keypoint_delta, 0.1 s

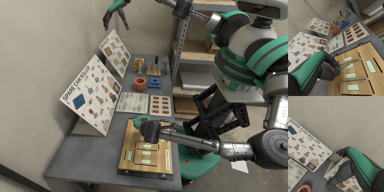R -141 224 785, 3 100 -1, -100 3 1, 96, tips 15 -12 123, 21 106 124, 4 106 125, -13 107 122, -28 104 102. L 16 575 368, -8 99 9, 22 10 -97, 0, tips 15 -39 124, 23 -52 125, 6 -51 125, -10 -43 56, -22 -42 51. Base. Camera 657, 2 68 73, 100 -3 0

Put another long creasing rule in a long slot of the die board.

R500500500 L507500468498500496505499506t501485494i498508497m499507496r500500500l500500500 B500500500
